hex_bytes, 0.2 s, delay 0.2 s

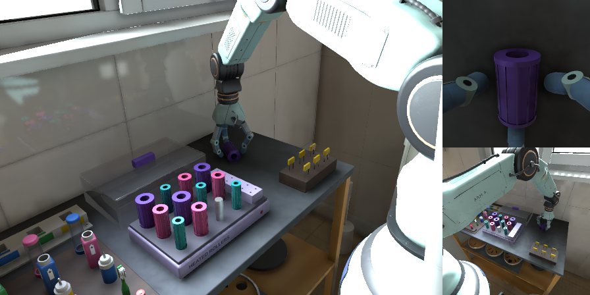R 3 488 937, 0 100 0, -97 0 26, 60, tips 0 -38 146, 33 19 146, -33 19 146. Base. Camera 1272, -2 46 89, 100 5 0

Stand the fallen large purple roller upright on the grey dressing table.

8008008008008008009AB8008478007C67D98008417DA800800800800
